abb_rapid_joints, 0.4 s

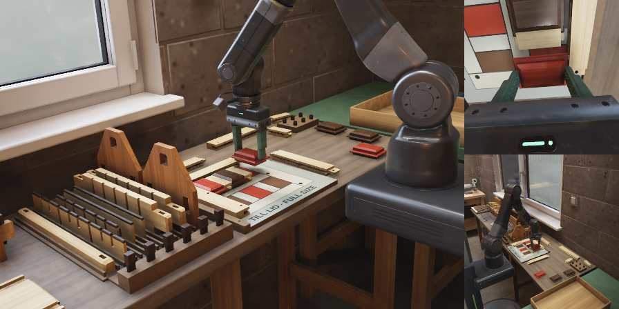R joints -19 43 101 0 37 -71, 486 78 872, 0 0 -100, 100 0 0, 71. Torso joints 484. Base. Camera -434 1043 1359, 67 -66 -35, -71 -70 -6
MoveAbsJ [-19.0,42.5,100.9,0.0,36.6,-70.8], vmax, fine, tool0;
g_MoveTo 70.9;
Set_torso [484.1];
Set_base [0.0,0.0,0.0];

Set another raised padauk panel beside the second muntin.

MoveAbsJ [-18.9,44.7,101.1,0.0,34.3,-70.8], vmax, fine, tool0;
g_MoveTo 60.8;
